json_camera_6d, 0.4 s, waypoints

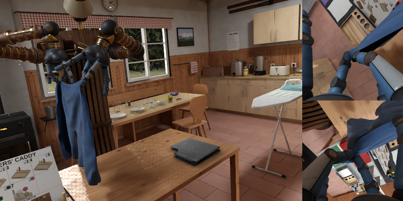R -507 -108 1227, 9 98 20, -58 21 -78, 0, tips 0 -9 178, 116 0 177, 3 11 177, -116 0 177. L -297 -80 972, -37 91 -19, -62 -9 78, 0, tips 0 6 180, 124 0 174, 8 -7 182, -115 0 177. Base. Camera 1481, -10 -98 -20
{"right": {"position": [-0.507, -0.108, 1.227], "rotation": [0.808, 0.045, -0.587, -0.582, 0.214, -0.785], "gripper": 0.000, "thumb": [0.000, -0.009, 0.178], "index": [0.116, 0.000, 0.177], "middle": [0.003, 0.011, 0.177], "ring": [-0.116, 0.000, 0.177]}, "left": {"position": [-0.297, -0.080, 0.972], "rotation": [-0.691, -0.400, -0.603, -0.624, -0.093, 0.776], "gripper": 0.000, "thumb": [0.000, 0.006, 0.180], "index": [0.124, 0.000, 0.174], "middle": [0.008, -0.007, 0.182], "ring": [-0.115, 0.000, 0.177]}, "base": [0.000, 0.000, 0.000]}

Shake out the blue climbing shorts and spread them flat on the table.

{"right": {"position": [-0.511, -0.094, 1.227], "rotation": [0.813, 0.036, -0.581, -0.575, 0.212, -0.790], "gripper": 0.000, "thumb": [0.000, 0.021, 0.154], "index": [0.116, 0.000, 0.177], "middle": [0.000, -0.030, 0.142], "ring": [-0.115, 0.000, 0.177]}, "left": {"position": [-0.300, -0.066, 0.971], "rotation": [-0.691, -0.400, -0.602, -0.623, -0.092, 0.777], "gripper": 0.000, "thumb": [0.000, -0.028, 0.153], "index": [0.129, 0.000, 0.170], "middle": [0.000, 0.047, 0.137], "ring": [-0.115, 0.000, 0.177]}, "base": [0.000, 0.000, 0.000]}
